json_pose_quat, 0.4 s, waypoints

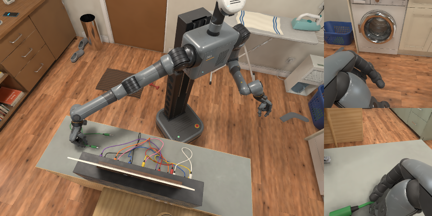R 47 -856 17, 44 22 -87, 20 -97 -14, 0, tips 16 38 123, 24 55 125, 6 44 70, -13 41 61. L 482 239 87, 48 -30 -83, -35 -93 14, 12, tips 17 -27 123, 25 -66 125, 6 -44 75, -13 -40 67. Base. Camera 594 -684 1076, -43 31 -85, 52 85 5
{"right": {"position": [0.047, -0.856, 0.017], "rotation": [0.093, -0.964, -0.081, -0.237], "gripper": 0.000, "thumb": [0.016, 0.038, 0.123], "index": [0.024, 0.055, 0.125], "middle": [0.006, 0.044, 0.070], "ring": [-0.013, 0.041, 0.061]}, "left": {"position": [0.482, 0.239, 0.087], "rotation": [0.118, 0.943, -0.150, 0.271], "gripper": 0.012, "thumb": [0.017, -0.027, 0.123], "index": [0.025, -0.066, 0.125], "middle": [0.006, -0.044, 0.075], "ring": [-0.013, -0.040, 0.067]}, "base": [0.000, 0.000, 0.000]}

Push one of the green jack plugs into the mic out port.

{"right": {"gripper": 0.004, "thumb": [0.017, 0.032, 0.123], "index": [0.024, 0.061, 0.125], "middle": [0.006, 0.044, 0.075], "ring": [-0.013, 0.040, 0.067]}, "left": {"thumb": [0.017, -0.026, 0.123], "middle": [0.006, -0.044, 0.074]}}
